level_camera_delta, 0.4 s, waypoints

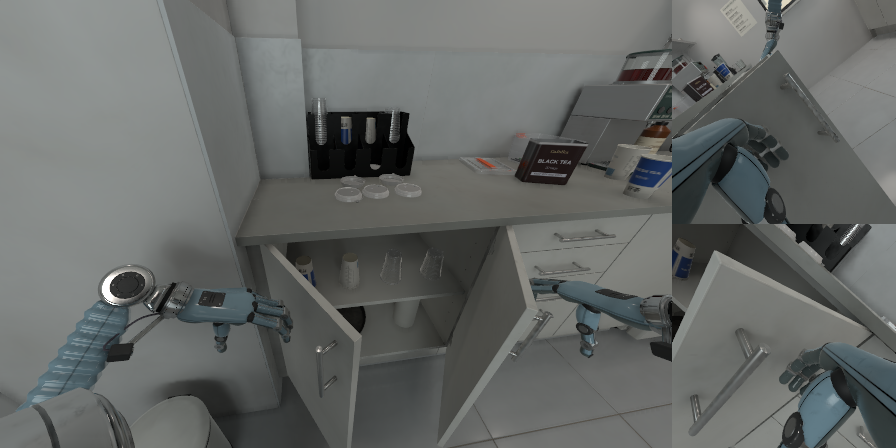R 480 443 316, 2 100 -6, -21 6 97, 108, tips 16 23 126, 25 155 127, 6 155 127, -11 156 122, -28 156 103. L -173 455 282, 6 100 1, -98 6 -19, 108, tips 16 -23 126, 25 -155 127, 7 -155 127, -11 -156 122, -28 -156 103. Camera 1210, 0 51 86, 100 0 0

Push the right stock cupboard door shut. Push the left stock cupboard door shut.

R446503525502503501500i500500500m500500500 L549501520500477502500
